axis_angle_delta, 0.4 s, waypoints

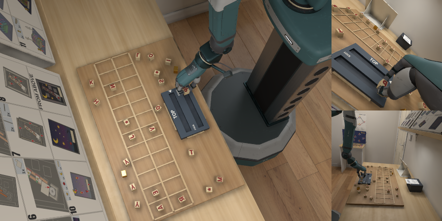R 447 43 73, 0 5 -100, 100 0 0, 7, tips 15 31 125, 15 63 126, 7 44 71. Base. Camera 753 526 1206, -17 -35 -92, -92 38 2

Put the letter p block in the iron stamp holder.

position: -0.1 0.2 0.0; rotation: 0.96 -0.06 -0.28 0.2; gripper: 0.0; thumb: 0.1 0.3 -0.1; index: 0.0 -0.2 0.0; middle: 0.0 0.0 0.0
base: 0.0 0.0 0.0
